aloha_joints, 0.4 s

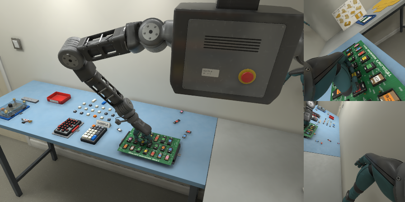R joints -5 127 -36 128 3 17 76, 353 -382 308, 1 -1 -100, 64 77 0, 96, tips 15 -12 123, 21 106 124, 4 106 125, -13 107 122. L joints -29 79 -44 112 106 -22 -107, 111 311 22, 0 0 -100, 8 100 0, 4, tips 18 -33 106, 18 -60 108, 7 -44 66, -10 -41 59. Torso joints 577. Base. Camera -721 81 803, 83 19 -52, 23 -97 1
[-0.501, 1.375, -0.760, 1.961, 1.847, -0.386, -1.862, 0.04, 0.018, -0.033, 0.106, 0.018, -0.060, 0.108, 0.007, -0.044, 0.066, -0.010, -0.041, 0.059, -0.093, 2.222, -0.634, 2.236, 0.051, 0.300, 1.332, 1.00, 0.015, -0.012, 0.123, 0.021, 0.106, 0.124, 0.004, 0.106, 0.125, -0.013, 0.107, 0.122, 0.577, 0.000, 0.000, 0.000]

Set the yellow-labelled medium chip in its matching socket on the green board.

[-0.500, 1.373, -0.761, 1.959, 1.843, -0.387, -1.859, 0.06, 0.018, -0.030, 0.106, 0.018, -0.062, 0.108, 0.007, -0.044, 0.067, -0.010, -0.041, 0.059, -0.093, 2.223, -0.634, 2.236, 0.051, 0.301, 1.332, 1.00, 0.015, -0.012, 0.123, 0.021, 0.106, 0.124, 0.004, 0.106, 0.125, -0.013, 0.107, 0.122, 0.577, 0.000, 0.000, 0.000]
